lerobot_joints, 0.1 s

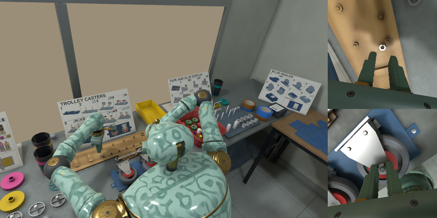R joints 142 24 -123 129 127 -69 137, 393 -93 77, 1 0 -100, -47 -88 -1, 14. L joints 103 23 -82 78 126 -118 -26, 606 123 73, 0 0 -100, -86 51 0, 22. Torso joints 190. Base. Camera -184 315 926, 64 -50 -58, -55 -83 10
{"right_j1.pos": 141.8, "right_j2.pos": 23.6, "right_j3.pos": -122.5, "right_j4.pos": 128.8, "right_j5.pos": 126.8, "right_j6.pos": -68.6, "right_j7.pos": 137.4, "right_grip.pos": 13, "left_j1.pos": 102.6, "left_j2.pos": 23.2, "left_j3.pos": -82.2, "left_j4.pos": 77.8, "left_j5.pos": 125.8, "left_j6.pos": -118.0, "left_j7.pos": -26.5, "left_grip.pos": 20, "t1.pos": 189.6, "forward.pos": 0.0, "left.pos": 0.0, "turn_left.pos": 0.0}

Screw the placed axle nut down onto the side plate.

{"right_j1.pos": 136.8, "right_j2.pos": 26.3, "right_j3.pos": -117.5, "right_j4.pos": 128.8, "right_j5.pos": 126.0, "right_j6.pos": -74.9, "right_j7.pos": 113.2, "right_grip.pos": 26, "left_j1.pos": 102.6, "left_j2.pos": 23.3, "left_j3.pos": -82.2, "left_j4.pos": 77.8, "left_j5.pos": 125.8, "left_j6.pos": -118.0, "left_j7.pos": -26.5, "left_grip.pos": 20, "t1.pos": 189.6, "forward.pos": 0.0, "left.pos": -0.1, "turn_left.pos": 0.0}
